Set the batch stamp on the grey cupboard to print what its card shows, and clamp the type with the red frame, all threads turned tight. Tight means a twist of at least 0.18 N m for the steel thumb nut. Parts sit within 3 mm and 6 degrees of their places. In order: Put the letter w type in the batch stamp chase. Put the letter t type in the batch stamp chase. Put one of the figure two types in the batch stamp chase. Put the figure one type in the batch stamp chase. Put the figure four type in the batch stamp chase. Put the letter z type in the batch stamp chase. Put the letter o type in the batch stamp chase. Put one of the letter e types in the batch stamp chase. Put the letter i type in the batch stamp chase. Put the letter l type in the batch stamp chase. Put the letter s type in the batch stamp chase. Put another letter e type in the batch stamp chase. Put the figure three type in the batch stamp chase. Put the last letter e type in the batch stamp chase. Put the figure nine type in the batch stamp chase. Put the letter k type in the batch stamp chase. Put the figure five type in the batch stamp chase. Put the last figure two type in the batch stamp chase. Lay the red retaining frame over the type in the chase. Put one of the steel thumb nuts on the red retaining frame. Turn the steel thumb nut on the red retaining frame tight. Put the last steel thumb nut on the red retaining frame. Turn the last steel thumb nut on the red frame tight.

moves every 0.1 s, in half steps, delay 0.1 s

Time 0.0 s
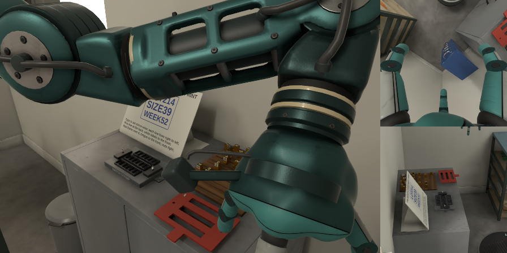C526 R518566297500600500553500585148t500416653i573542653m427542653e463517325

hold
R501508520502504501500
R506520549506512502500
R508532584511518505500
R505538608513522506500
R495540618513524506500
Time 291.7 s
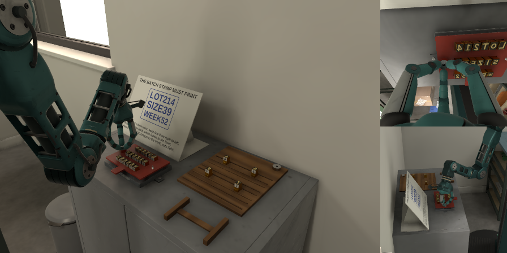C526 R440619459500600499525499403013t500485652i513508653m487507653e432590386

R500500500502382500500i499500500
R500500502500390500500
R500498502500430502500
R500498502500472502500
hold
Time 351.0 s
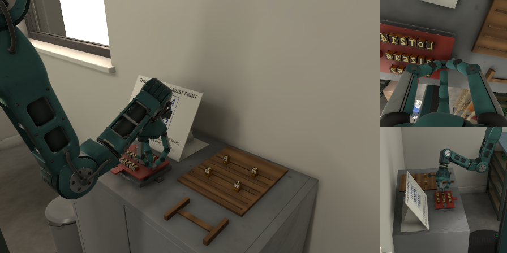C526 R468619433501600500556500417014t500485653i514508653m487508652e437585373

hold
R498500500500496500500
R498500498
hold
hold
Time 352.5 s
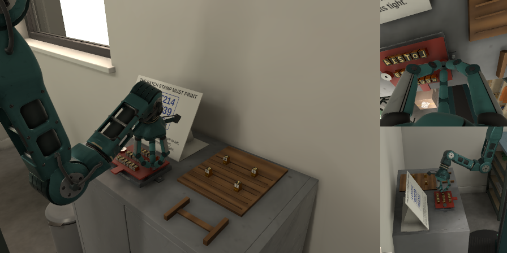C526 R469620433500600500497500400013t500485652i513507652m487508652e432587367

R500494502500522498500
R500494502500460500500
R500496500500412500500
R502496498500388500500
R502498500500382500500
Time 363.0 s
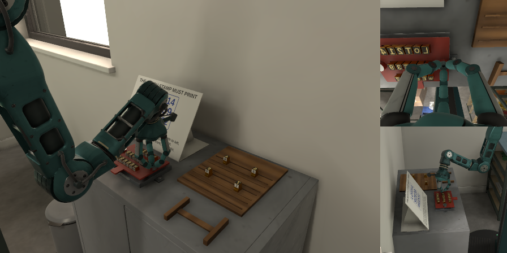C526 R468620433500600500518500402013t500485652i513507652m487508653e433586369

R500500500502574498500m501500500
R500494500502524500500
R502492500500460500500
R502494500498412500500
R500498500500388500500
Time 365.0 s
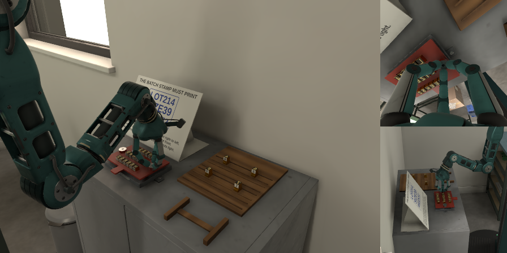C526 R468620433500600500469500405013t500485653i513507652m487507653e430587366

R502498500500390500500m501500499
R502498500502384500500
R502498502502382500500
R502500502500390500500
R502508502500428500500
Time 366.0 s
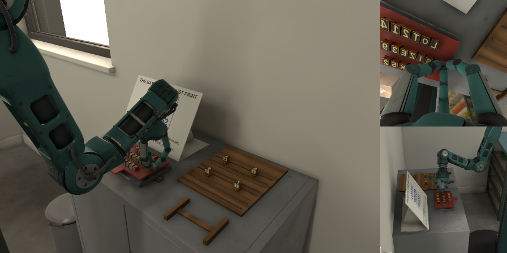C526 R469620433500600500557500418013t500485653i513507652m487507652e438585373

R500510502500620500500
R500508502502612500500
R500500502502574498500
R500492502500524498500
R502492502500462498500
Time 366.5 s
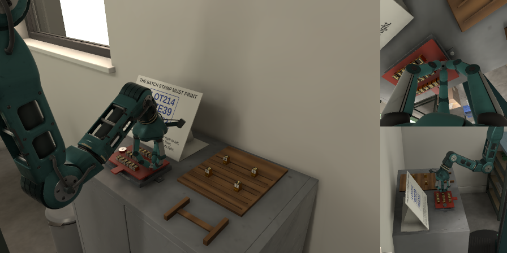C526 R468620433500600500469500405013t500485653i513508653m487507652e430587366

R502496500500412500500
R500498498500388500500
R502498500502382500500
R502498502502384500500
R501500504500392500500
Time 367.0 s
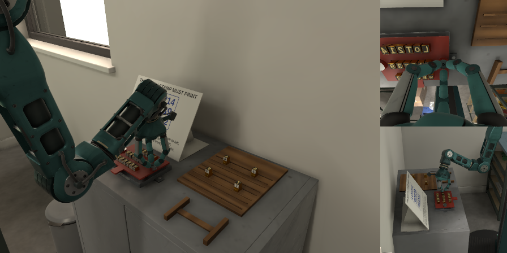C526 R468619433500600500538499407013t500485653i513508653m487507653e435586371

R502500502500430500500
R500500500500472502500
hold
hold
hold
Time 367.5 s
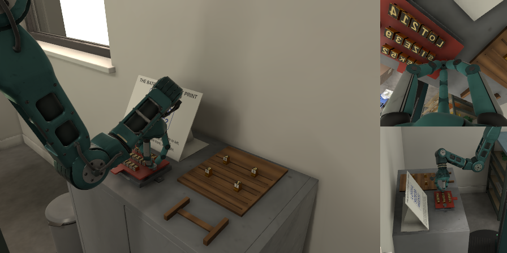C526 R468619434500600500579500439013t500485653i513508653m487507653e441584376

hold
R502508502
R500516500500508500500
R500514498500546500500
R500512500500588500500
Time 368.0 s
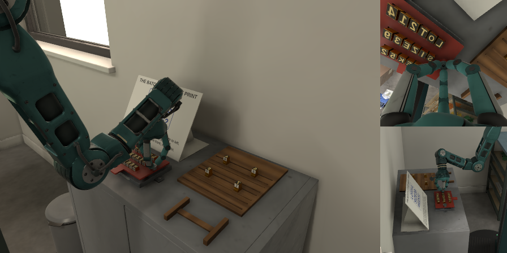C526 R469620433500600500578500437013t500485653i513508653m488507652e441584376

R499512504500612500500
R499512504500618498500m498501502
R499512504500620498500m497501502
R500510502500610498500
R501502504502572498500
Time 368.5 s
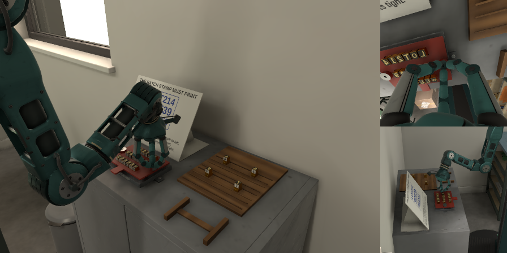C526 R468620433500600499497499400012t500486652i513508653m489507651e432587367

R502494502502522498500m497502503
R502494502500460500500m496502503
R500496500500412500500m499501501
R500498500500388500500m501499499
R502498500500384500500
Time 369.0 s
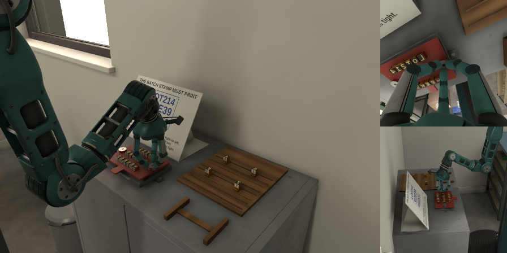C526 R468619433500600499497499400014t500485652i513508653m485508654e432587367

R502498500500382500500
R502500502502390500500
R502510502502430502500
R502516502500480502500
R500512500498542500500
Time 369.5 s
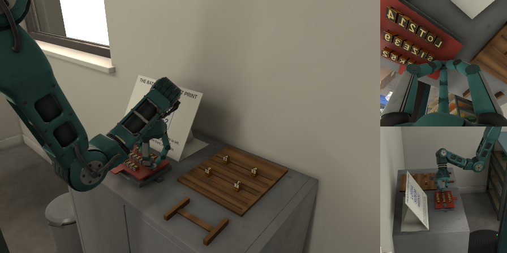C526 R469620434500600500578500437013t500485653i513508653m487508653e441584376

R500510500498590498500
R500510500500614500500
R500510500500620500500
R500510500500620500500
R500508500502612498500
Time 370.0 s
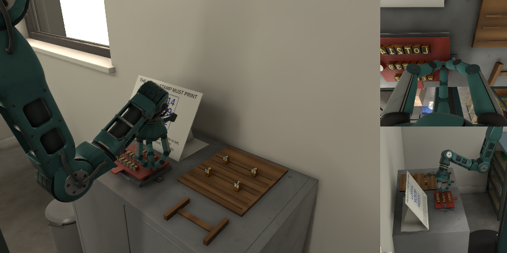C526 R469620433500600499519499402013t500485652i513507652m487507652e434586369

R500500502502574498500
R500492502500524498500
R500492502500462498500
R502496500500412500500
R502498498500388500500
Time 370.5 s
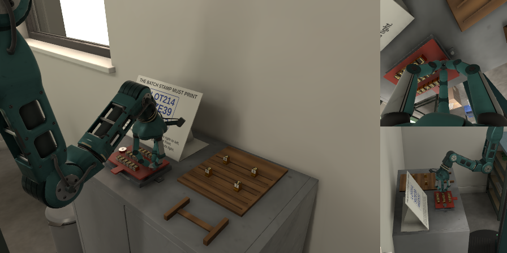C526 R468619434500600499478499402013t500485653i513507652m487508653e430587366

R502498500502382500500
R502498502502382500500
R502500502500390500500
R502508502500430502500
R500516502500480502500
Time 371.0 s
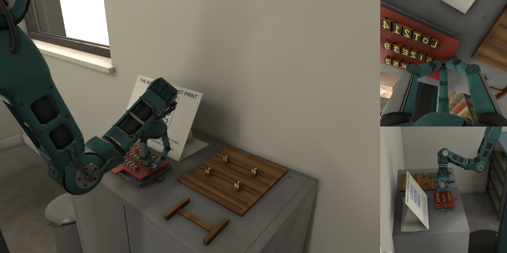C526 R469619433501600500571499430013t500485653i513507652m487508653e440585375

R500514500500542500500
R500510498500590500500
R500510500500614500500
R500510500500620500500
R498510500500620500500
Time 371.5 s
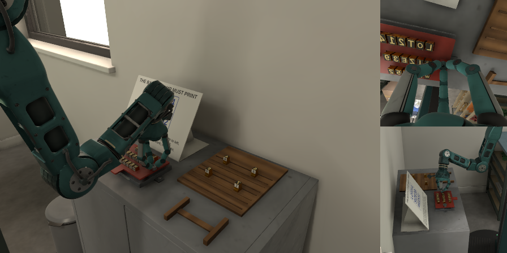C526 R469620433500600500548500412013t500485653i513507652m487507652e436586371

R500508502500612500500
R500500502500574498500
R500494502500524498500
R500492502500462498500
R502494500500412500500
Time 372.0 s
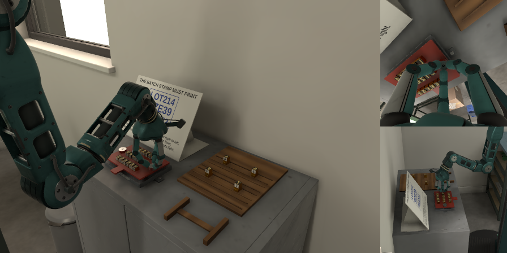C526 R468620433500600499468499405013t500485653i513508652m487508653e430587366

R502498498502388500500
R502498500502382500500
R502498502500384500500
R502500502500390500500
R500500502500430502500
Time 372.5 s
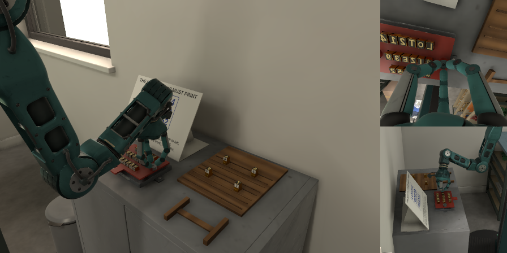C526 R468619433501600500556499417013t500485653i513507652m487508653e438585373

R500500502500472502500
hold
hold
R500508498
R500516500500508500500
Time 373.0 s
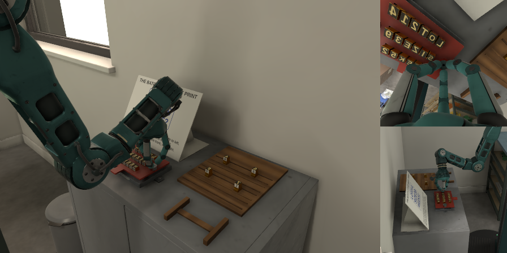C526 R468619434500600500579500439013t500485653i513507652m487508653e441584377

R500516500500546500500
R500510500500590500500
R500510500500614500500
R498510500500620500500
R500510502500620498500
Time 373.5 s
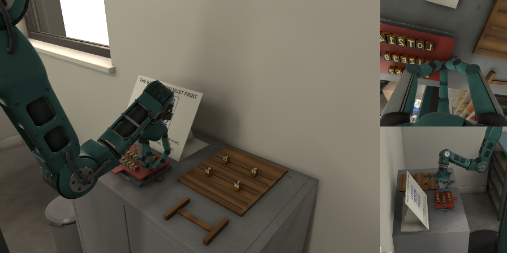C526 R469620433500600500539500408012t500486652i513507652m487507652e436586371

R500510502500610498500t500498501
R500510502502572498500
hold
R502510502500506500500t500497501
hold
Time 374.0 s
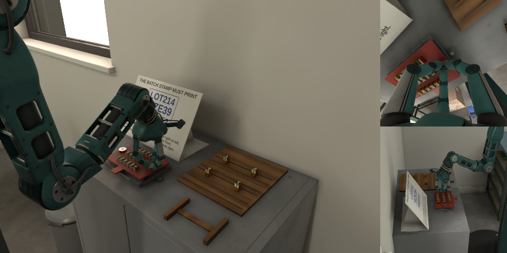C526 R468620433500600501467501406012t500486652i513507652m487507652e429587365

R502508502t500494502i503502501m497502501
R500500502t500488502i508505501m492504501
R500494502498498500500t500488501i509505501m491505501
R502492502500480500500t500495499i506504500
R500494500500462500500t500501499i501501500m498501500
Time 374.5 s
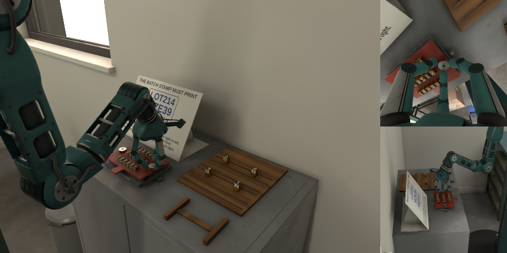C526 R468620434500600500468500405031t500474654i520511653m480511653e429587366

R500498498500450500500t500504499m501499499
R500498500500448500500
R502498500500448500500
R500502500500452500500
R500510500500470500500
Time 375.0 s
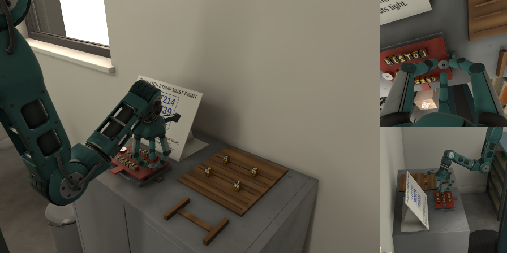C526 R469619433501600500512500401028t500478652i520511653m480511652e432587368

R500514500500488500500
R500516500
R500512500
R500508500
hold
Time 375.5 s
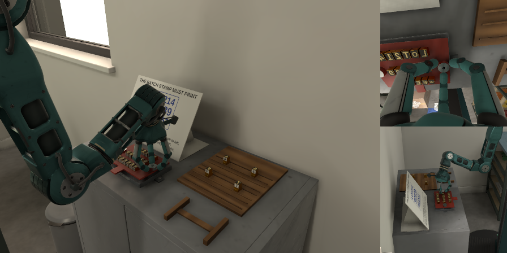C526 R468622434501600500521500402028t500478652i520511653m480511652e433587368

hold
Rt500505500i495497499m503498500
hold
Rm503498500
Rt500501500i499499500m501500500
Rt500509496i488493494m511494495
Rt500517491i478487486m521488487
Rt500523487i471484480m528484481
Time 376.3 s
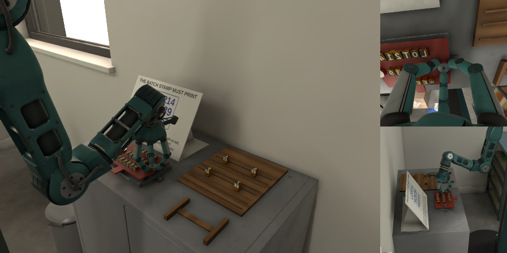C526 R468622434501600500521500402022t500481653i517510653m483510652e433587368

hold
Rt500521488m526485482
hold
R500500498500516502500i473485481
R500500498500546502500
R500500500500564500500
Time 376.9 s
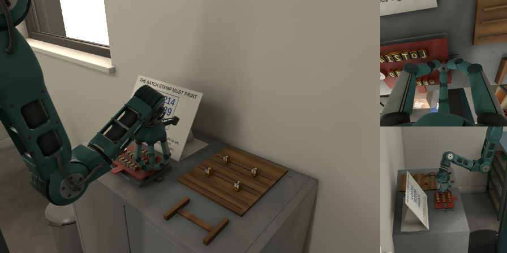C526 R469623434500600500514500401019t500483651i515509652m484509651e432587368

R500500500500564498500
R500500500500552500500
R500500500500538500500
R500500500500526500500
R500500500500518500500
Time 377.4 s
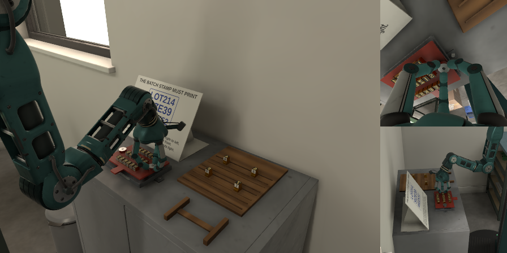C526 R469623434500600500469500405019t500483651i515509652m484509651e429587365

hold
hold
hold
hold
Rt500511495i486492492m514492492
R500498500500504500500t500499500i499500500m501500500
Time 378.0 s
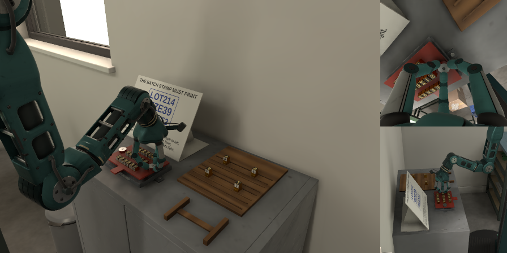C526 R469623434500600500464500407019t500483651i515509652m484509651e429587365

Ri501500500m499500500
Rt500499500i501501500m499501500
hold
Rt500500499
R500498500
R500496500
R500492500
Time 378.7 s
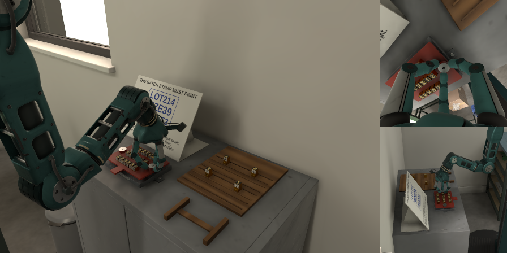C526 R469622434500600500462500407024t500480651i518510652m482511652e429587365

R500490500i499500499
R500492500
Rt500499501i501501500
Rt500498501m499500500
Rt500498501i502501501
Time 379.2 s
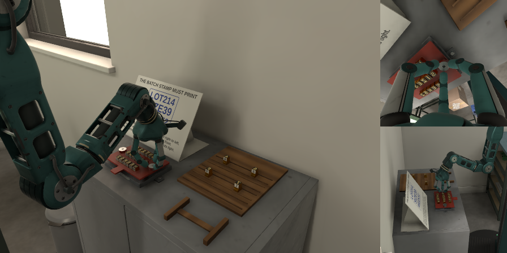C526 R469621434500600500462500407025t500480652i518510652m482511652e429587365

Rm499501501
hold
Rt500499500
R500500500500484500500
R500502498500458500500
R500504498500440500500
R500506500500434500500
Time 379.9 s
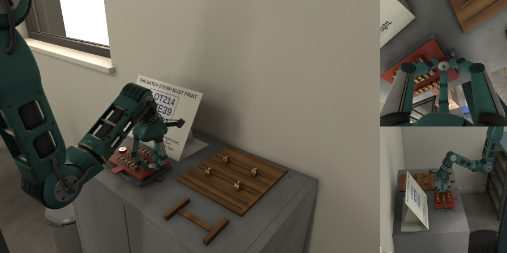C526 R468621433500600500481500402027t500478652i519511652m481511653e430587366

R500506500500446500500
R502508500500472500500
R500508500
hold
hold
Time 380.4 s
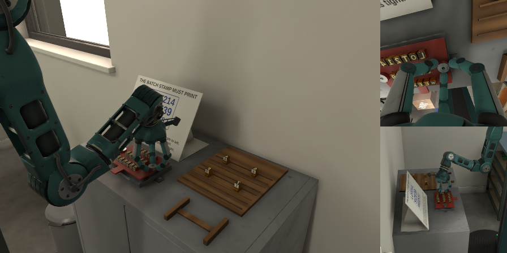C526 R469622433500600500511500401027t500478652i519511652m481511652e432587367

hold
Rt500502500i498499500m502499500
Rt500504500i496498500m504498500
hold
Rt500499500i498499500m501499500
Rt500507497i489494495m510494495
Rt500516492i479488487m520488488
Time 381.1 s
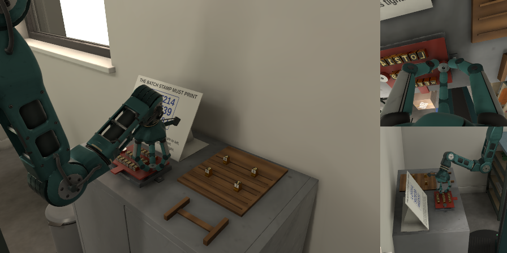C526 R468622433500600500511500401023t500480653i517510653m483510653e432587367

Rt500523488i472484480m528484481
hold
R500500500500504500500
R500500500500520500500
R500500500500536500500m526485482
